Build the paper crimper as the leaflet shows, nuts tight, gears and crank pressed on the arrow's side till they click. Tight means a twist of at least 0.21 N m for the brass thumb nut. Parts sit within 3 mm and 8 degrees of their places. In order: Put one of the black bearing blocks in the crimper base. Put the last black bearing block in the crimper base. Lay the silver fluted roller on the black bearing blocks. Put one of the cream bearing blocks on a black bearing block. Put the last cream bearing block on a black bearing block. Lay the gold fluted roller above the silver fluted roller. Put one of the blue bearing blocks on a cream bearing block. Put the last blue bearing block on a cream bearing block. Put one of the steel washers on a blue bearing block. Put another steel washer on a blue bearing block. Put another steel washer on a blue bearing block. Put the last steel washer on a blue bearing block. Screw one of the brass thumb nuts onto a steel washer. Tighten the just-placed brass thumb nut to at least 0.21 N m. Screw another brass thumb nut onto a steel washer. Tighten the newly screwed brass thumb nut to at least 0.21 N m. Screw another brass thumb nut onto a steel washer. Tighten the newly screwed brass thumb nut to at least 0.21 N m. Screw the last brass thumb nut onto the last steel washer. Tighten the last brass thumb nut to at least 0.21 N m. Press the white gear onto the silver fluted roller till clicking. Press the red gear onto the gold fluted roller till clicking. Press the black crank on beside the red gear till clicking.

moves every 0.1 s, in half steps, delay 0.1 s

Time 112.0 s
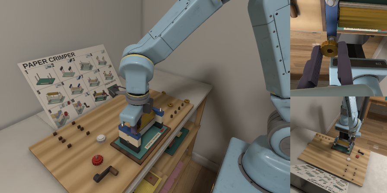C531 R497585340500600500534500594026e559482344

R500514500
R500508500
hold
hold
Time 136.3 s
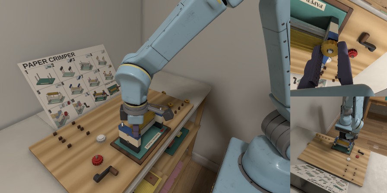C531 R496589334500600500491500400025e554482323

R489502507500616500500
R491502509500616500500e487508465
R493502510500618500500
R497502512500616500500
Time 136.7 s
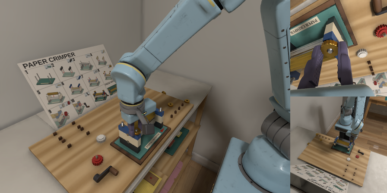C531 R494589335500600500418500443025e551483316

R499502512500618500500
R501502512500616500500
R503502512500616500500
R505502510500614500500
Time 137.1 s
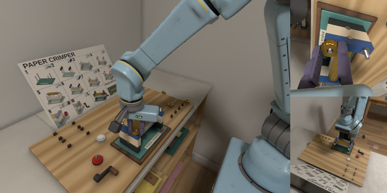C531 R493589338500600500404500527025e549485309

R509502509500616500500
R510502507500618500500
R512502505502616500500e486522447
R512502503502606500500e488524445
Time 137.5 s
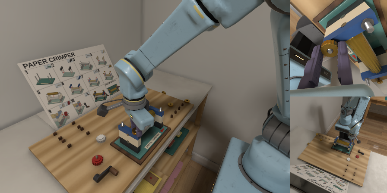C531 R495589340500600500459500591025e547488301

R510500501500596500500
R508500501500576500500
R506500500502554500500
R504500500502534500500
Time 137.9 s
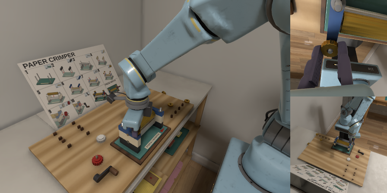C531 R497589340500600499526501597025e545492292

R502502500500516500500
hold
hold
R500502502500504500514
